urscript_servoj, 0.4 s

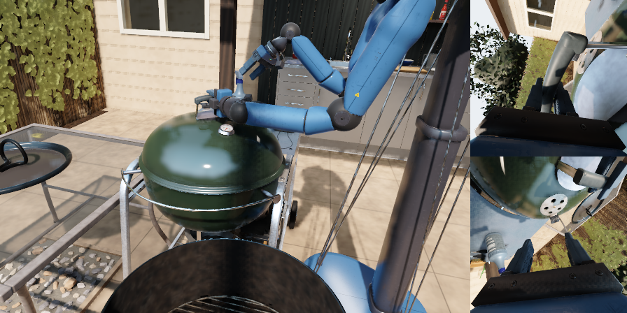R joints -8 6 128 -6 -91 41, 562 -173 1157, 69 -1 -72, 42 82 39, 62. L joints -9 13 76 92 -36 -3, 667 -14 1090, 70 -71 0, 0 0 -100, 24. Torso joints 816. Camera 281 1123 1392, 22 -88 -42, -97 -26 4
servoj([-0.1375, 0.1098, 2.2374, -0.1050, -1.5878, 0.7110]) # right
rq_move(87) # right
servoj([-0.1652, 0.2253, 1.3233, 1.6090, -0.6245, -0.0452]) # left
rq_move(189) # left
set_torso([0.816])

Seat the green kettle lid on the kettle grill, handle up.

servoj([-0.1392, 0.1045, 2.2473, -0.1063, -1.5899, 0.7116]) # right
servoj([-0.1658, 0.2149, 1.3514, 1.5912, -0.6233, -0.0216]) # left
rq_move(255) # left
set_torso([0.817])
